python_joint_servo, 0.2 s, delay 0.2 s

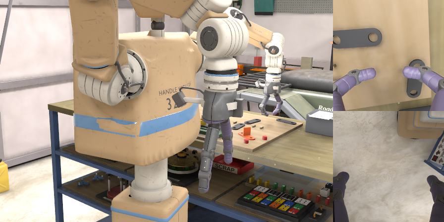R joints -14 142 26 124 -58 39 65, 309 -354 188, 0 0 -100, 0 100 0, 126, tips 0 -74 146, 0 74 147. L joints -8 114 -27 81 -56 29 -29, 226 677 40, 0 -1 -100, 43 90 -1, 39, tips 0 29 130, 0 -26 130. Torso joints 467. Base. Camera 511 -1039 469, -39 89 -24, 91 41 1
right.servo_j([-0.245, 2.472, 0.449, 2.160, -1.015, 0.688, 1.134])
right.gripper.move(0.126)
right.move_thumb(0.000, -0.074, 0.146)
right.move_index(0.000, 0.074, 0.147)
left.servo_j([-0.141, 1.992, -0.476, 1.408, -0.975, 0.515, -0.514])
left.gripper.move(0.039)
left.move_thumb(0.000, 0.029, 0.130)
left.move_index(0.000, -0.026, 0.130)
torso.move(0.467)
base.move(0.000, 0.000, 0.000)

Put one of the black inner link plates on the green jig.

right.servo_j([-0.241, 2.469, 0.448, 2.164, -1.016, 0.688, 1.134])
left.servo_j([-0.716, 2.079, -0.128, 1.047, -0.853, 0.757, -0.518])
left.gripper.move(0.041)
left.move_index(0.000, -0.028, 0.131)
